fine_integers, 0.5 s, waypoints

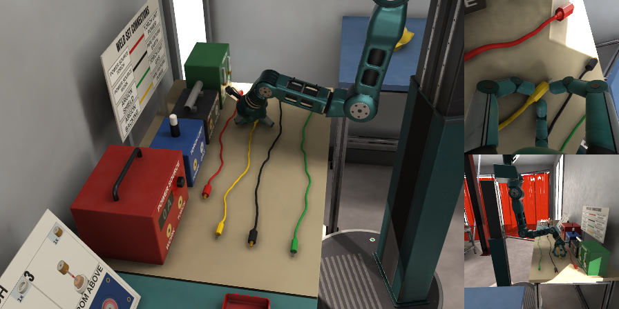R 372 -250 10, -20 -59 -78, -95 -9 31, 28, tips 0 -21 136, 19 11 136, -20 11 136. Base. Camera 543 1099 943, -5 -78 -62, -99 10 -5
37175,-25019,1006,19215,-15816,3107,2784,0,-2140,13592,1944,1123,13630,-1975,1140,13599,0,0,0

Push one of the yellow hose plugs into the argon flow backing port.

37149,-25111,482,19191,-15797,3088,1441,0,-1637,13633,1226,739,13633,-1342,748,13647,26,0,-2
